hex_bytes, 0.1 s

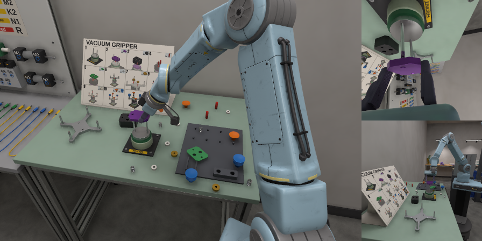R -125 503 639, -52 85 10, -18 1 -98, 51. Base. Camera 651, 1 62 78, 100 -2 0

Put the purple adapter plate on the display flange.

83B7FC8628008008006AB800800800
